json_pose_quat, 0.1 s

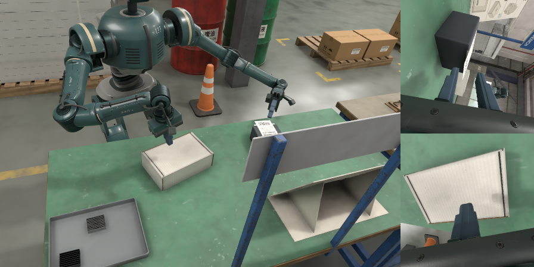R 468 -112 943, 0 18 -98, -4 -98 -18, 0. L 497 448 869, 50 -85 -17, 8 -15 99, 30. Base. Camera 1131 -572 1679, -56 51 -65, 62 78 9
{"right": {"position": [0.468, -0.112, 0.943], "rotation": [0.089, -0.996, 0.021, 0.000], "gripper": 0.000}, "left": {"position": [0.497, 0.448, 0.869], "rotation": [0.621, 0.739, 0.199, 0.169], "gripper": 0.030}, "base": [0.000, 0.000, 0.000]}

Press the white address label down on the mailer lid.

{"left": {"position": [0.505, 0.430, 0.861]}}
